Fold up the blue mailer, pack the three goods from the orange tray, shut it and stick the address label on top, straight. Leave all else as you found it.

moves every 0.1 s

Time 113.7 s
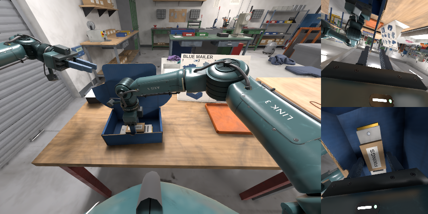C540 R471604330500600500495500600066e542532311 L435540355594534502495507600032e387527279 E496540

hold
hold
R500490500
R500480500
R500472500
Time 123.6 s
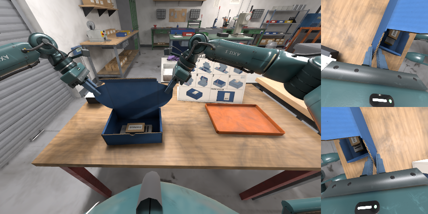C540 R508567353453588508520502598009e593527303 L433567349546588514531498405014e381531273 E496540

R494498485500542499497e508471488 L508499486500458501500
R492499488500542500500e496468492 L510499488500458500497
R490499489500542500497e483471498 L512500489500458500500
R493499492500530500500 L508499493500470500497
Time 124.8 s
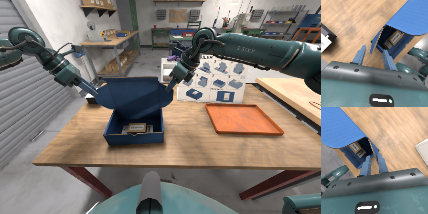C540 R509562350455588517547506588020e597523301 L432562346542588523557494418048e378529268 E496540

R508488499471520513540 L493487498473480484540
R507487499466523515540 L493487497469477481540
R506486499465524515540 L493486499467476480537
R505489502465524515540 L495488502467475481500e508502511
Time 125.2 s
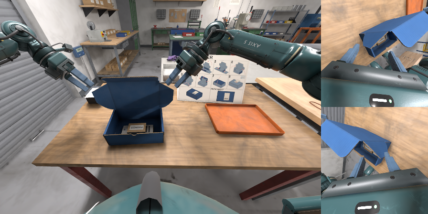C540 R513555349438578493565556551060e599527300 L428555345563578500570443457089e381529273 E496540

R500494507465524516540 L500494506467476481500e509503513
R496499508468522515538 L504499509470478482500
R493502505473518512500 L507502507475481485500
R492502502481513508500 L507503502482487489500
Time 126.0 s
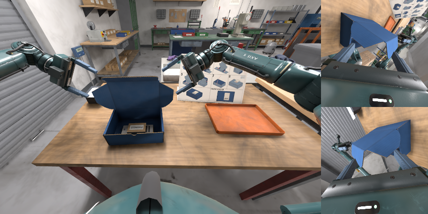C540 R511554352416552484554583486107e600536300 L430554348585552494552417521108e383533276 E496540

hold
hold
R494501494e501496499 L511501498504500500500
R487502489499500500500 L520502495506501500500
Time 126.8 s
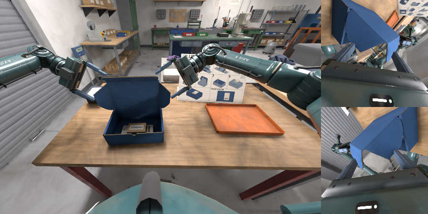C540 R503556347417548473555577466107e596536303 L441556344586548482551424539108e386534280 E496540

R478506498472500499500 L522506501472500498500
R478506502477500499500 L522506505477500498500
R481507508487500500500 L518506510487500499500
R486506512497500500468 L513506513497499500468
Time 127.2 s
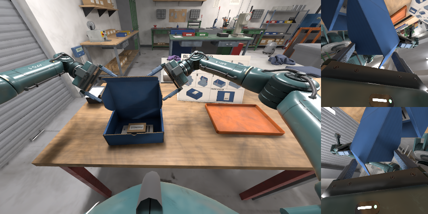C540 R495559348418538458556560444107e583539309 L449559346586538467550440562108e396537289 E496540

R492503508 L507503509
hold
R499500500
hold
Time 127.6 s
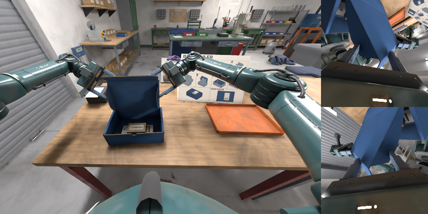C540 R493559350418538458557561444078e579540310 L451559348587538468550439562080e399537291 E496540

hold
R500502500501500500500 L500502500501500500500
R500503494506500501500 L501503494506500500500
R500504487512500501500 L501505487511500500500
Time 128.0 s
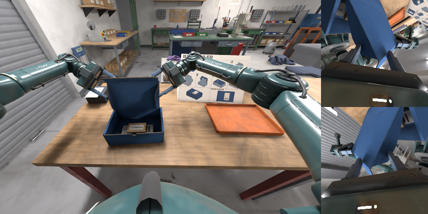C540 R493560349417539459556563446076e581540310 L451560347587539469550437560076e397537290 E496540

R500506481517500501500 L502506481517500501500e469494472
R500507479520500501500 L502508479520500501500
R501509479521500501500 L502509478520500501500
R501511479521500501500 L501511479520500501500
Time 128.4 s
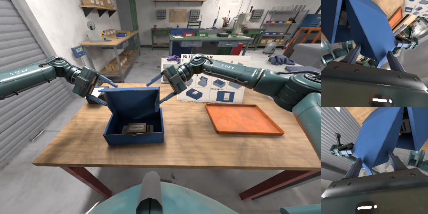C540 R493563341417548472555576466076e594538305 L452563339586548482551424541076e384536277 E496540

R501513479521500501500 L501513479522501501500
R501515480522500501504 L501515479523501501504
R501518481522500502500e522499485 L501518480523500501500
R502520482522499502500 L500520482522500501500
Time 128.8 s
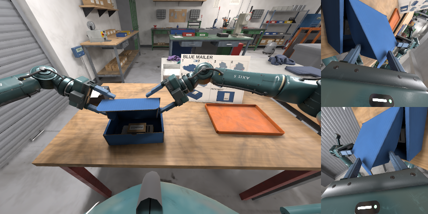C540 R494570332416553490554584492080e604538298 L452569330585553499552416513076e374539262 E496540

R506519484522499501500 L496521484521501501500
R509519487521500501500 L492521486520501501500
R512520489518500501500 L489519487518500501500
R513519491514500501500 L488519489514500501500
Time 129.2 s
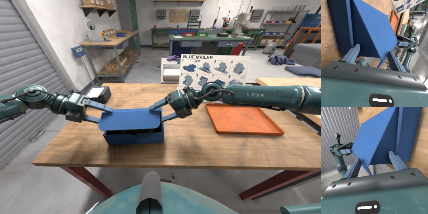C540 R497578326415552506552583519080e612539292 L449578323584552515554417487080e369543249 E496540

R511519492509500501500 L490519491509500501500
R508514495504500500500 L493514495505500500500
R506495504496500499500 L493495503496500500500
R507475513487500499500 L491474512486500500500
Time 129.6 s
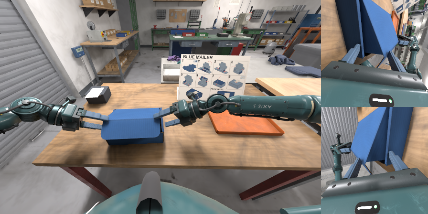C540 R501583323414551510552582526080e615541288 L446583321584551519554418480080e368544244 E496540

R513464520477500499500 L484463518477500499500
R519464521473500498500e495497504 L479463519473500499500e510487532
R514476513482500499500e495493505 L486476512482500499500e508489522
R504490504493500500500 L496490504
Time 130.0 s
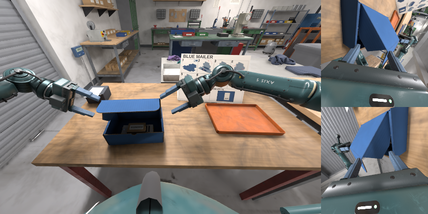C540 R507568331416553492553585498080e613538290 L439568328585553502553415508080e371539255 E496540

L499499500499500500500
hold
hold
hold
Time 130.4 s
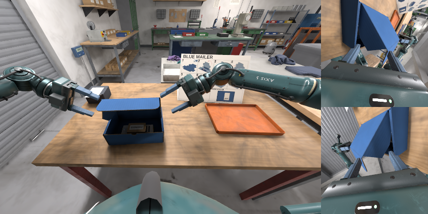C540 R507567331415553492553585497080e613538290 L438567328585553501553416509080e371539256 E496540

R500492500508490495480 L494497513498502507520
R499483500517479490500 L487495530497504515500
R494477500524470486500 L484496545497505521500
R489475499528466483500 L485500552497505525500
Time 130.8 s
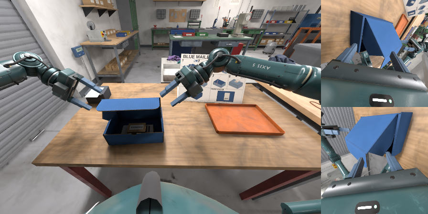C540 R507563331424563485559577522064e607532295 L435566337576565496565424509096e378534269 E496540

R480477498529464481500 L497510553497505527500
R474484498528464480500e446463521 L512523548499504527500
R470491498528465479500e442464516 L527535536501502527500
R469496497527467479500e442468510 L536541521503501526500
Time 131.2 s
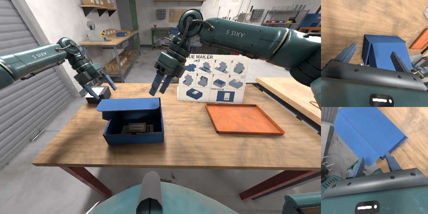C540 R496554330460591486544532584060e584517304 L438575359541590490591459506100e401529291 E496540

R468498496525468479500e442471504 L542544510504500525500
R468499497523471479500 L544543503506499524500
R471500498520476481500 L541539499506499520500e531497513
R476501498516480484500 L534531497506499515500e528495510
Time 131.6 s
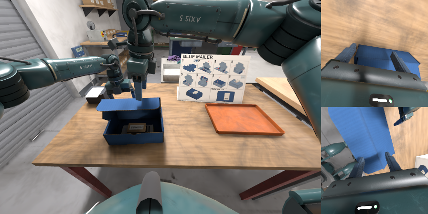C540 R482554329492599509506491599060e559506305 L456593361508600496600492505100e415528299 E496540

R486507498510488490500 L521518493504499509500e514496504
R495514498 L508506489
R500520493 L501501489
R501523487500501501497 L500500493
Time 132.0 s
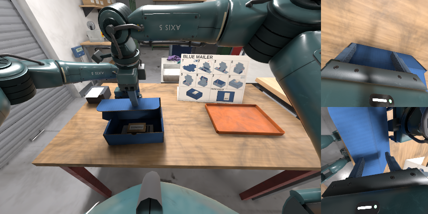C540 R479559328499598518494482598060e553506304 L462598358500600500600500506100e418526300 E496540

R501524485 L500500496
R501525488501500500496
R500524493503500500500
R500522498504500500496
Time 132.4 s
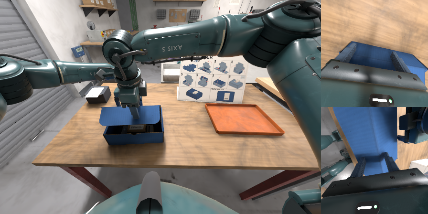C540 R479569322499598520494480598053e554508306 L462598357500600500600500506100e417526299 E496540

R500519502504500500500
R500516506505500500496
R500512510506500500500
R500510510507500500500
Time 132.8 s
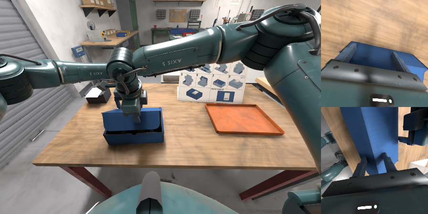C540 R479576324498596527494473596046e554510307 L462598357500600500600500506100e417526299 E496540

R500510506509500501500
R500511501511500501500
R500512498512500500500
R501512498512500500500
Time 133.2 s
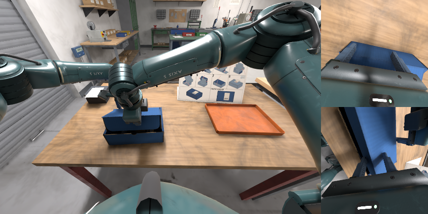C540 R479580324497592538494462592046e552509306 L462598357500600500600500506100e417526299 E496540

R501512499512501501500
R501511499510501501504
R500509498500500500500e496500500
R500507496488500499500
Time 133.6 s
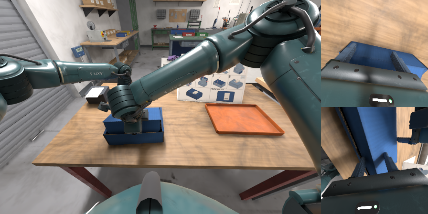C540 R479585322497587549495451587051e550508305 L462598357500600500600500506100e417526299 E496540

R500507496482500499497
R500508497481500499500
R501509496481500499500
R501508497481500499500
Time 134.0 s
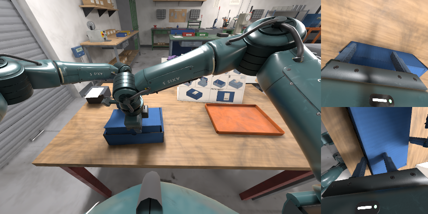C540 R479588321498597525494475597048e553514308 L462598357500600500600500506100e417526299 E496540

R500508497480500498500
R500508498481500499500
R500508499483500499503
R500508500485500499500
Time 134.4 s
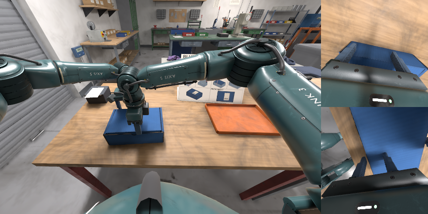C540 R479590320500600501494499600048e553522311 L462598357500600500600500506100e417526299 E496540

R500505500490500500500
hold
R500501500499500500503
hold
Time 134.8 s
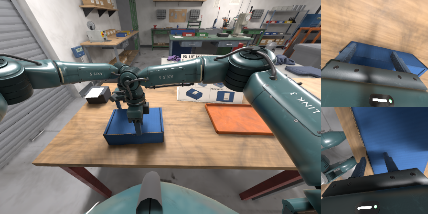C540 R479592320500599489494511599050e552525312 L462598357500600500600500506100e417526299 E496540

hold
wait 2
R500492501 L500497507
R501484501500498500479 L499492513500500500460
R508479503500485500500 L499479510500500500460
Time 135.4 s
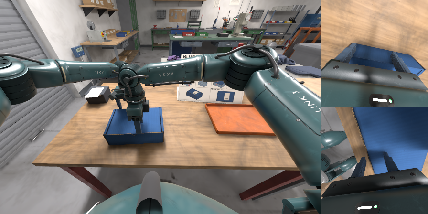C540 R480589320500599489493511599047e552524311 L462597359500600500600500506100e419526300 E496540

R516477504500474500500 L500468503500500500460
R524472505500483500500 L501465501
R528468507500499500500 L500471500
R524473507500515500500 L500483500500500500460
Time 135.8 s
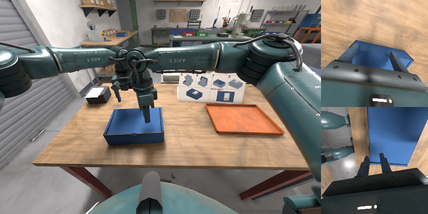C540 R489577322502599490472510596029e561519310 L462583360500600500600500506087e419521299 E496540

R517482504500523500500 L500494500500500500460
R508491502499517499500e509492496 L500500500500500500460
Re500495498 L500500500500500500461
R499500500500501500500
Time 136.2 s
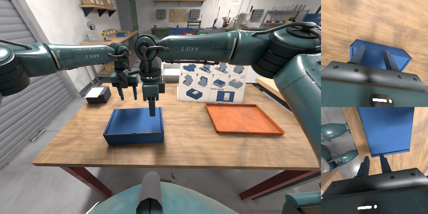C540 R493572323501599489495511599029e565515308 L462581360500600500600500506051e419520299 E496540

hold
hold
hold
hold
R500499500 L500499500
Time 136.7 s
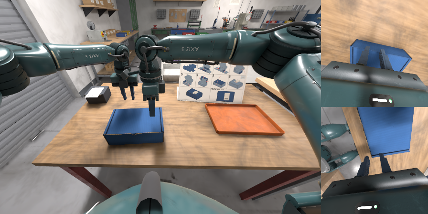C540 R493572323500599490495510599029e565515308 L462581360500600500600500506030e419520299 E496540

R500494500e500494500 L500495500e501493500
R500488500e500487500 L500488500e501486500
R500482500e500481500 L500481500e500481500
R500477500e500478500 L500477500e500479500
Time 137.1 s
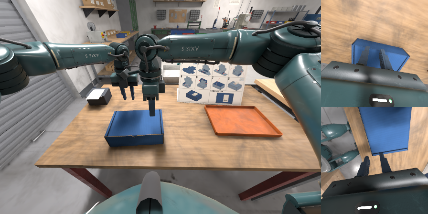C540 R493571323500599490494510599029e565515308 L462581360500600500600500506030e420519299 E496540

R500472500e500476499 L500473500e500476499
R500475500e500478499 L500476500e500477499
R500479500e500479500 L500479500e500479500
R500481500e500479500 L500480500e500480500
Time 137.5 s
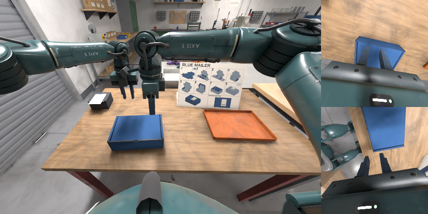C540 R493570324500599490494510599029e565514308 L462580360500600500600500506030e420519298 E496540

R500480500e500480500 L500479500e500480500
R500481499e500481500 L500481500e500481500
R500481500e500481500 L500481500e500480500
R500481500e500480500 L500481500e500480500
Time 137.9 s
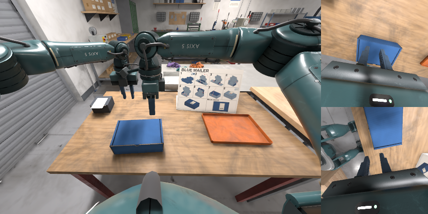C540 R493570323500599490494510599029e565514308 L461580360500600500600500506030e420519298 E496540

R500481500e500480500 L500480500e500480500
R500480500e500480500 L500480500e500481500
R500480500e500481500 L500481500e500481500
R500482500e500482500 L500482500e500481500
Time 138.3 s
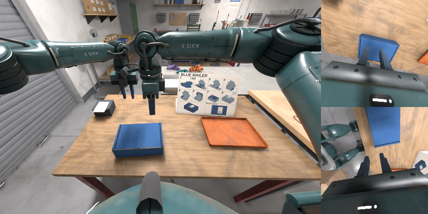C540 R493570323500599490494510599029e565514308 L462580360500600500600500506030e420519298 E496540

R500483500e500482500 L500482500e500481500
R500484500e500482501 L500484500e500482500
R500489500e500485501 L500489500e499485501
R500496500
